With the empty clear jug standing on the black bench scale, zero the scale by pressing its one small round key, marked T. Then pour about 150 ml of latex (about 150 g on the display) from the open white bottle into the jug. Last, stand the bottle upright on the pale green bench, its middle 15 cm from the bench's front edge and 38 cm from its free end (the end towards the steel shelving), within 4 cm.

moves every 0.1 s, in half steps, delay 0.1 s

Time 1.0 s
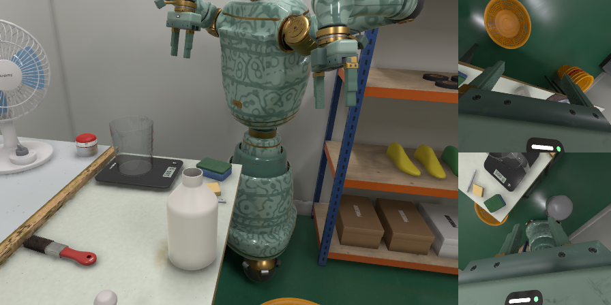C525 R467549517489598484425503566051e436493590 L561556419509593465517464408110e615501481

R506574443485482511500 L503556426472544474500
R506574443485482511486 L497552432474544472500
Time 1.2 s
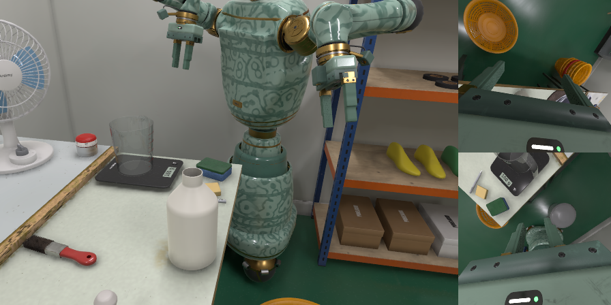C525 R467557511487597478421503561037e437497586 L562563410511588454500454411110e615507478

R506572443485482511500 L488548439474542472500
R506572443485482511487 L482546447474542474500
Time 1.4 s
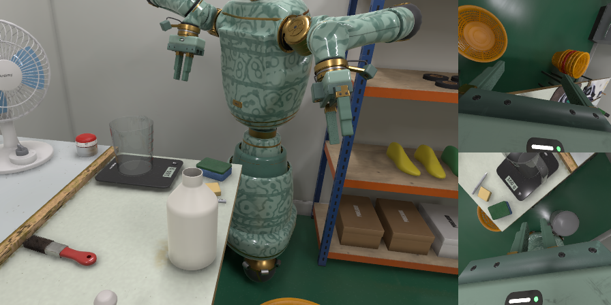C525 R468565505485595472417503555023e437502582 L561568403511583445481447417110e614512475

R506574445487482511500 L475544454476544474500
R504574446487484511490 L469542460478544471500
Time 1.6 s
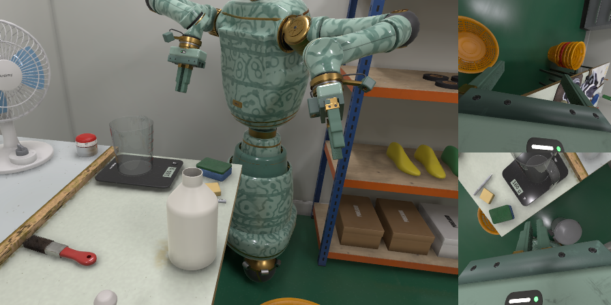C525 R469573499484593466413503550010e439507579 L559573398510576436464443426110e613516473

R502572448487486511500e514560471 L462540467478542469500
R499568452489488509500 L454538473476542470500
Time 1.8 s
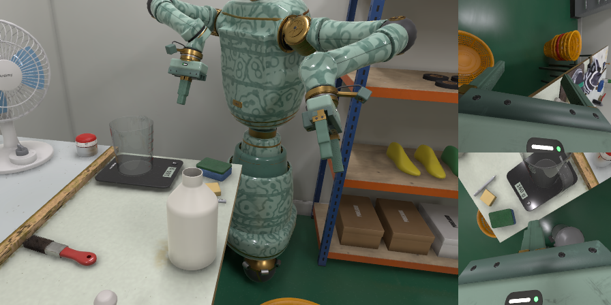C525 R470581493482591461411501545000e441512575 L555578394507570429447442438110e611520471

R495562460492492505500 L449536481476544472500
R494554468494494504500 L443534488476544472500
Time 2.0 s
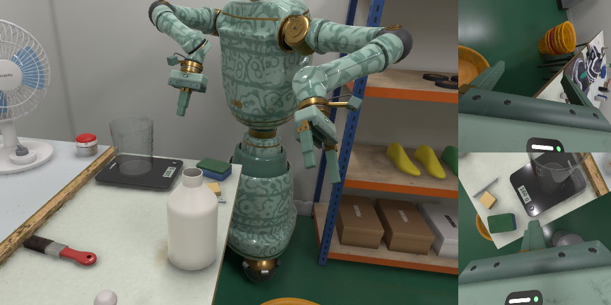C525 R470588488482589458409501541000e442519572 L550582391502563423432444452110e609525469

R492548472 L439532494476542472500
R490546475498498502500 L434532499476542472500
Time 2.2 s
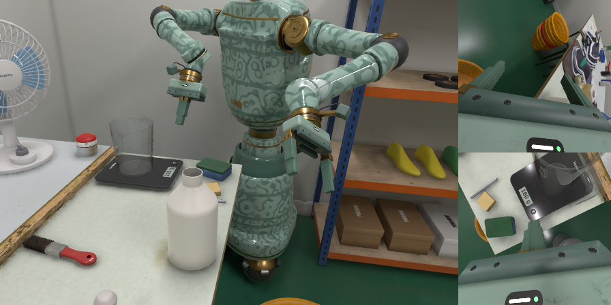C525 R469594485481588456408500539000e444524570 L543585390496556418420448469110e607530468

R488546475 L430530505476542472500
R488546477 L427528511476542472500
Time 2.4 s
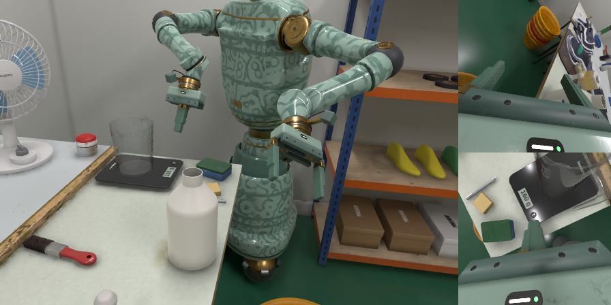C525 R468599482481588456408500539000e446527568 L536589390488550414412455486110e605535467

R491542479 L425526519476542472500
R493536482 L422524525474540472500
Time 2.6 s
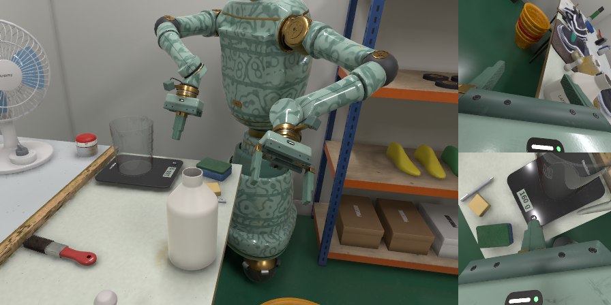C525 R467604479481588456408500539000e448532567 L528592391480544412407464503110e602541466

R493526488 L418524534472540474500
R495516492 L416520538472540476500
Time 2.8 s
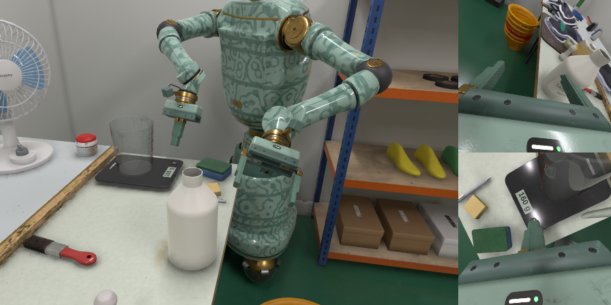C525 R466608478481588456408500539000e450535566 L520594394471538412405475520110e600546466

R498508496 L424518539474538478500
L434514537477532482500e478524498
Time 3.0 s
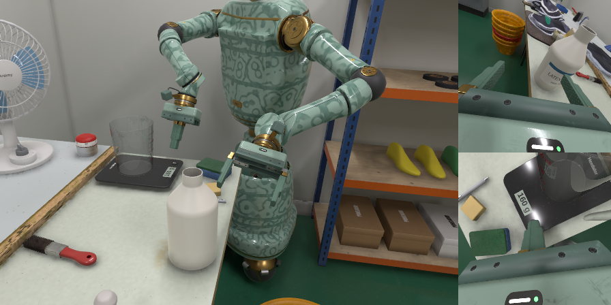C525 R466609477481588456408500539000e451537565 L511596398462532413408486536110e597551466

L452510529483522487500
L467506520489514491500
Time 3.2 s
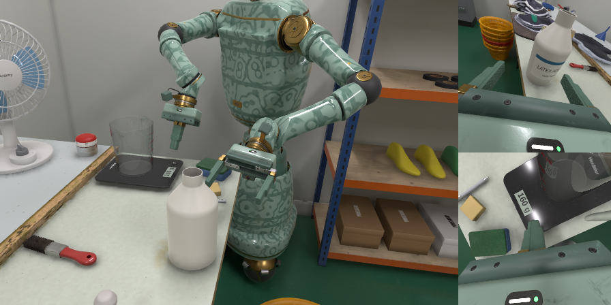C525 R466609477481588455408500539000e451537565 L505598402454528415411496546110e595554466

R500498500 L483502511494508496500
L494500504498504498500
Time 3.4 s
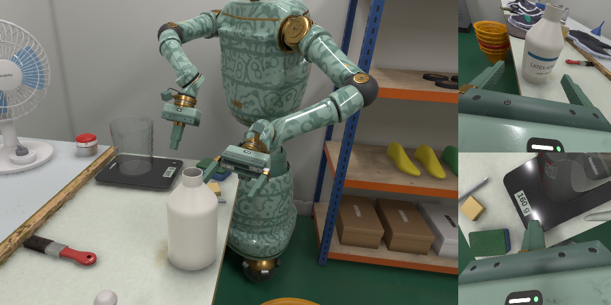C525 R466609477481588455408500539000e451537565 L502599403452526416413500550110e593555466

L500500502500502500500
L502498500
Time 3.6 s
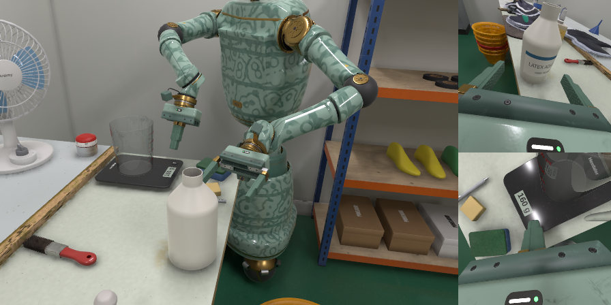C525 R466609477481587455408500539000e451537565 L501599403451526417414500551110e593556466

hold
hold
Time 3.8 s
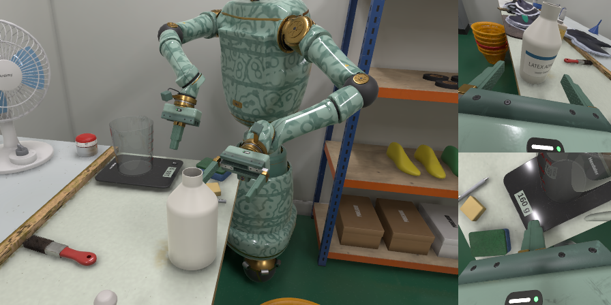C525 R466609477481587455408500539000e451537565 L501599403451526417414500551110e593555466

hold
R500498502
L502496502
hold
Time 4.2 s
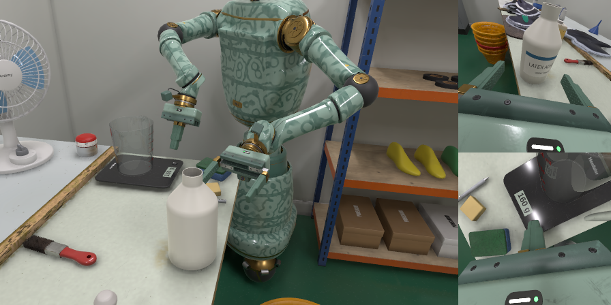C525 R466609477481587455408500539000e451537565 L501599403451526417414500551110e593555466

L500498500
hold
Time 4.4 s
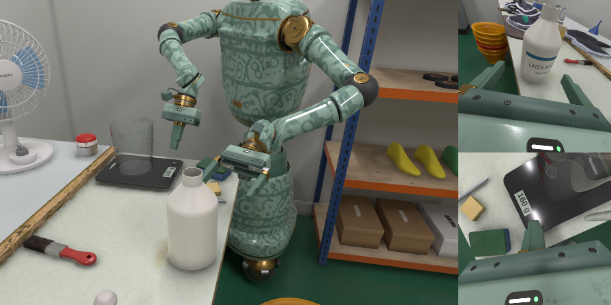C525 R466609477481587455408500539000e451537565 L502598403451526417414500551110e593555466

hold
R500502498
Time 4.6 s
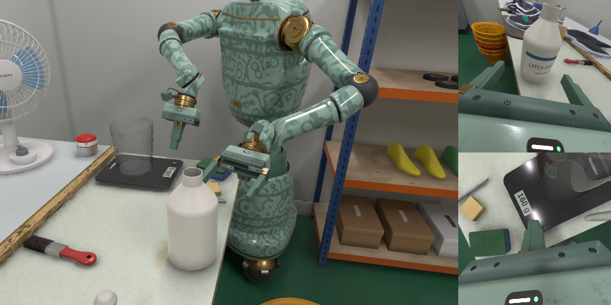C525 R466609477481587455408500539000e451537565 L501598403451526417414500551110e593555466

R502506496
R502510496
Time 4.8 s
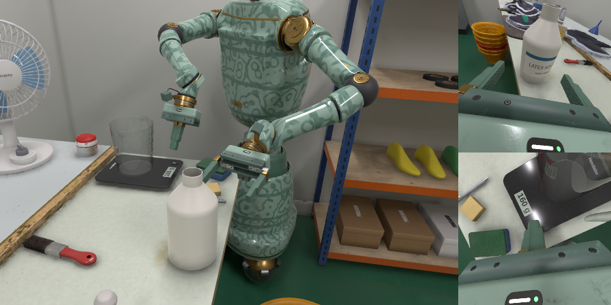C525 R466610476481587455408500539000e451537565 L501598403451526417414500551110e593555466

R502510496
R502510496
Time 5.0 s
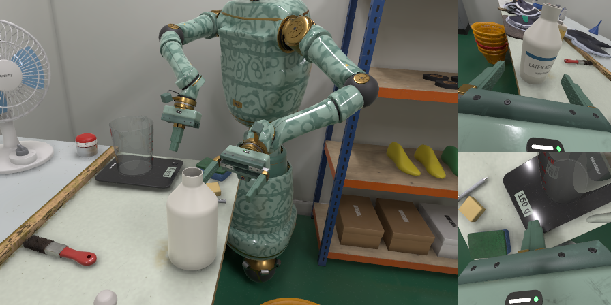C525 R466611476481588455408500539000e452538565 L501598403451526417414500551110e593555466

R502508494
R500508494
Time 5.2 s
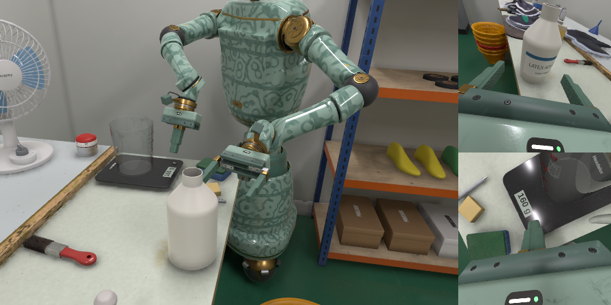C525 R466612475481588455408500539000e453539564 L501598403451526417414500551110e593555466

R500508494
R502510496
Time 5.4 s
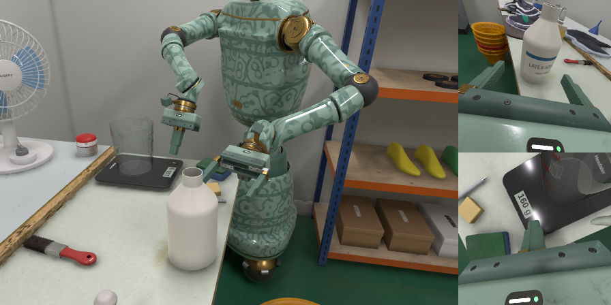C525 R466613474481588455408500539000e454540564 L501598403451526417414500551110e593555466

R502510496
R502508496
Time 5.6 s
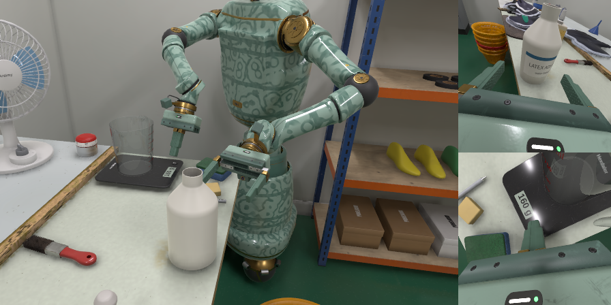C525 R466614474481588455408500539000e455541563 L501598403451526417414500551110e593555466

R500508496
R500508496
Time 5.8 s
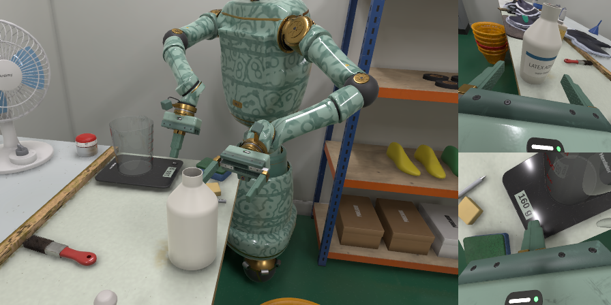C525 R466615473481588455408500539000e456542563 L501598403451526417414500551110e593555466

R500510498
R502510498
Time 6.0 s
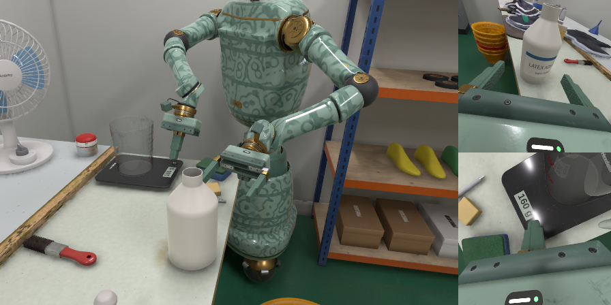C525 R466616473481588455408500539000e457543563 L501598403451526417414500551110e593555466

R502510500
R500508500
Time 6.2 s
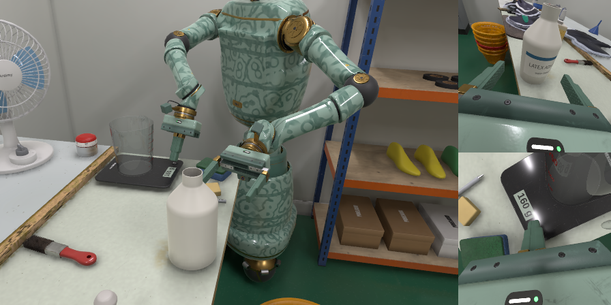C525 R467618473481588455408500539000e457544563 L501598403451526417414500551110e593555466

R498508502
R500508502
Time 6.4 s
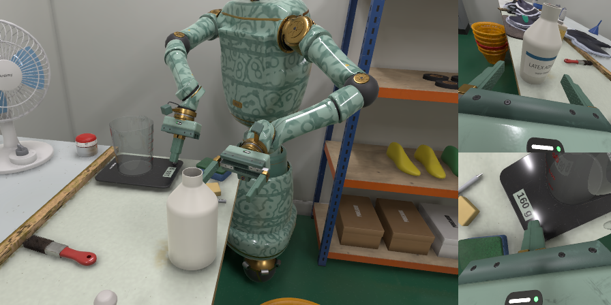C525 R466619472481587455408500539000e458545563 L501598403451526417414500551110e593555466

R500510502
R502510500
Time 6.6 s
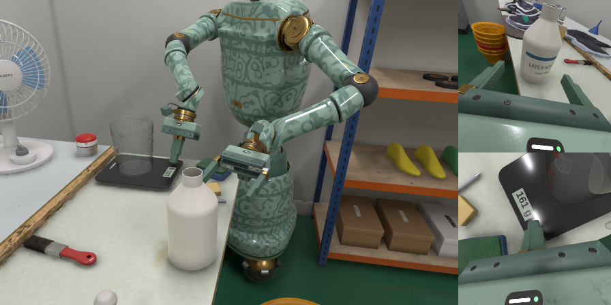C525 R466619473481587455408500539000e458545563 L501598403451526417414500551110e593555466

R502512500
R500500500
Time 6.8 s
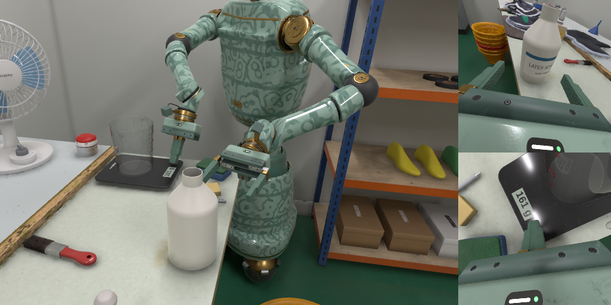C525 R466620473481587455408500539000e458546563 L501598404451526417414500551110e593555466

hold
hold
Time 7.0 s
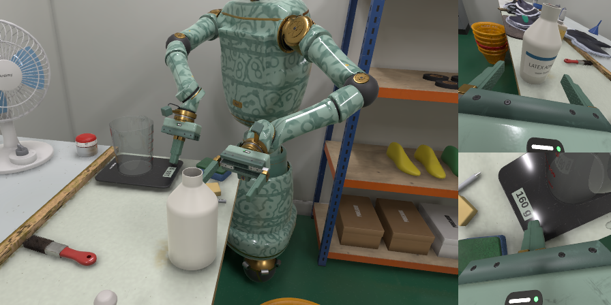C525 R466619473481587455408500539000e458545563 L501599403451526417414500551110e593555466

hold
hold
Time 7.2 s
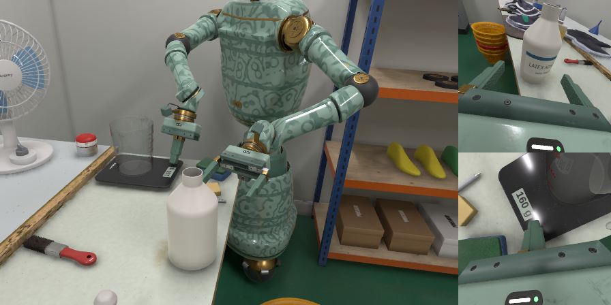C525 R466619473481587455408500539000e458545563 L502598403451526417414500551110e593555466

hold
R505484510500500500510
R509464519500500500513
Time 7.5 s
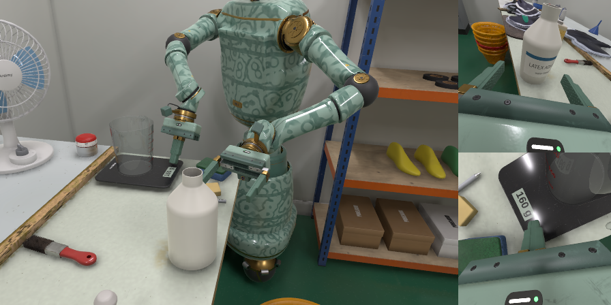C525 R466620473481587455408500539000e458545563 L501598403451526417414500551110e593555466

R508440532
R505424538500500500518
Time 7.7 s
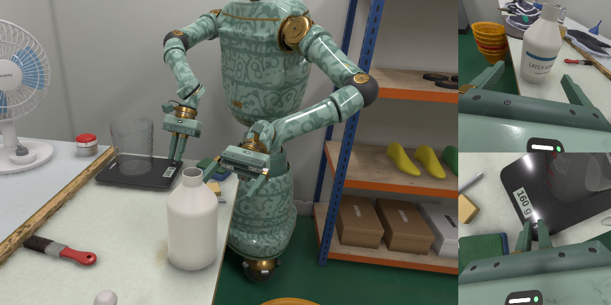C525 R467616474481587455408500539013e455542563 L501599403451526417414500551110e593555466

R495416540500502500500
R485418541500504500526
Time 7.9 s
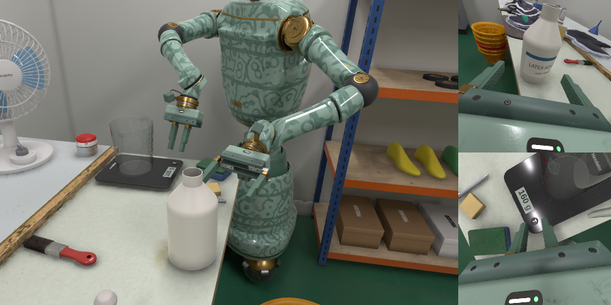C525 R468608478481587455408500539031e450535566 L501598403451526417414500551110e593555466

R471422540498504500500
R458424537498504500525
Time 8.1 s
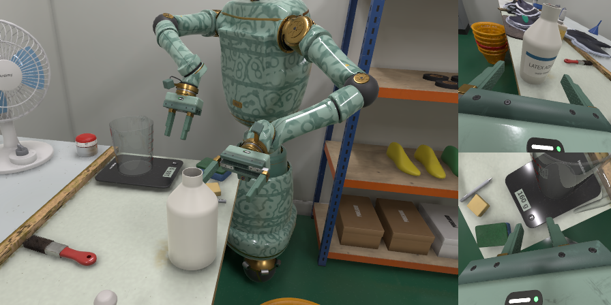C525 R466600483480587455408500540057e445528569 L501598403451526417414500551110e593555466

R450426535498506500500
R448428536498506500520e463458543
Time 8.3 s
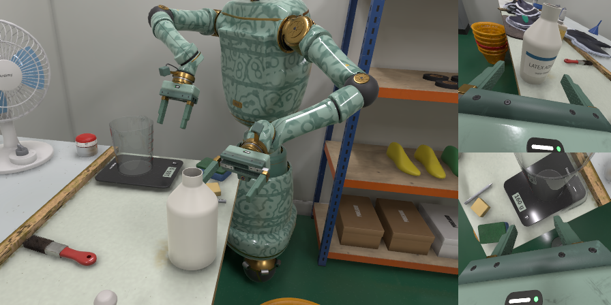C525 R462592486479586454409500541083e440522573 L501598403451526417414500551110e593555466

R452434531498506500500
R456442527500506500507
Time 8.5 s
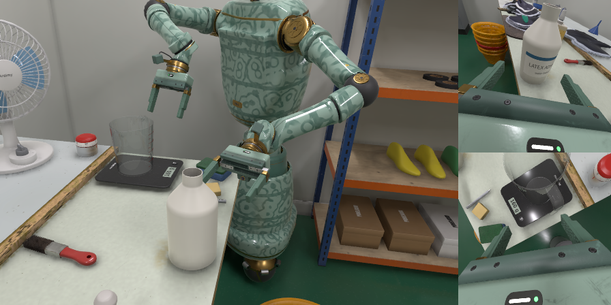C525 R456585490478586454410500543103e436517578 L501599403451526417414500551110e593555466

R467458520500504502500
R481474513
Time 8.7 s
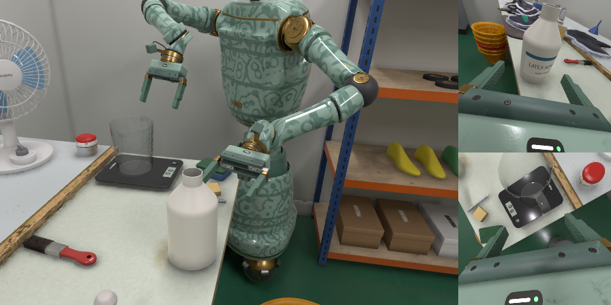C525 R451578493477586454411501545110e433514582 L501598403451526417414500551110e593555466

R490486507
hold
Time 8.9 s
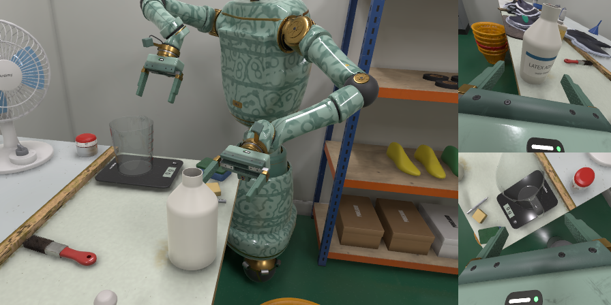C525 R449575494476586454411500546110e432511584 L501598403451526417414500551110e593555466

hold
hold
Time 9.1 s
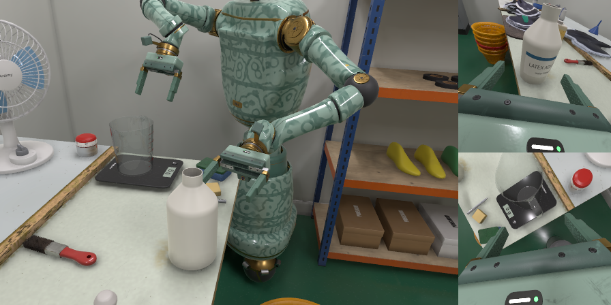C525 R449575495476586454411500546110e432511584 L501598403451526417414500551110e593555466

L487510487
L472524470
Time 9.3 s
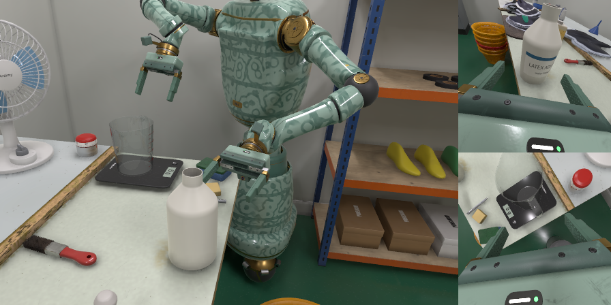C525 R449575495476586454411500546110e432511584 L501598403451526417414500551110e593555466

L459536451
L452536437
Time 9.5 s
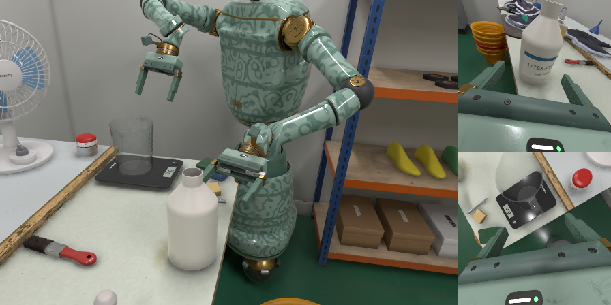C525 R449575495476586454411500546110e432511584 L498601400451526417414500551110e589558466

L454526437
L460512441
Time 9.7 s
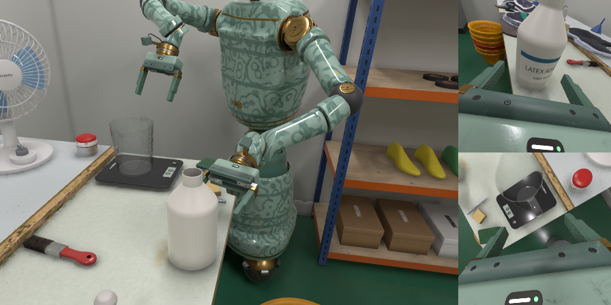C525 R449575495476586454411500546110e432511584 L493605393451526417414500551110e582563466

L468506446
L473504454
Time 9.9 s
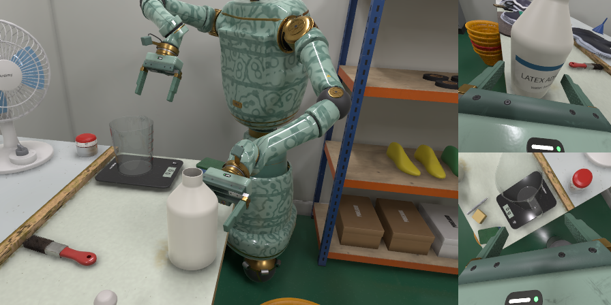C525 R449575495476586454411500546110e432511584 L489607387451525417414500551110e575565465

L480502465
L489500479
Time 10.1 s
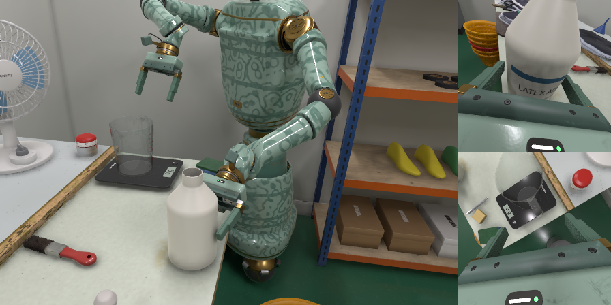C525 R449575495476586454411500546110e432511584 L486607382451525417414500551110e569566465

L495500490
hold
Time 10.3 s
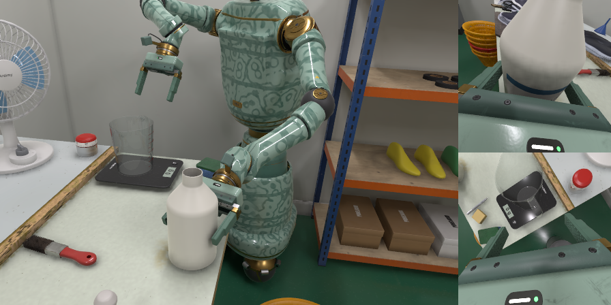C525 R449575495476586454411500546110e432511584 L484607379450525417414500551110e565567465

L500498500
L500498500500500500493
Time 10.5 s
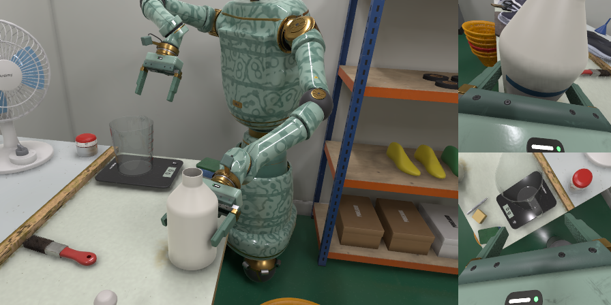C525 R449575495476586454411500546110e432511584 L484608379451525417414500551110e565567465

hold
L500498502500500500493
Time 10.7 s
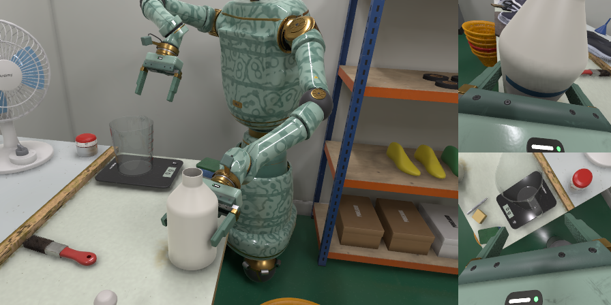C525 R449575495476586454411500546110e432511584 L484608379451525417414500551103e564567465

hold
L502498502500500500493
